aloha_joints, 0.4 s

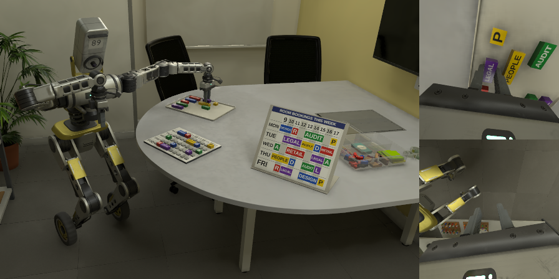R joints 115 36 -86 117 -64 97 8, 329 -98 172, 0 0 -100, 97 -25 0, 35. L joints 82 109 -86 50 -85 89 -44, 108 766 27, 0 0 -100, 24 -97 0, 23. Torso joints 226. Base. Camera 1829 -867 896, -64 63 -44, 68 73 4
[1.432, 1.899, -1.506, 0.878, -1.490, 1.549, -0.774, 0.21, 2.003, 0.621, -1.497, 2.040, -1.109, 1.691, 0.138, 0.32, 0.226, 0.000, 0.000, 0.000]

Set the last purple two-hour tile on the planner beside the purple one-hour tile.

[1.353, 1.952, -1.266, 1.128, -1.546, 1.697, -0.581, 0.00, 2.003, 0.621, -1.498, 2.039, -1.109, 1.691, 0.137, 0.32, 0.225, 0.000, 0.000, 0.000]
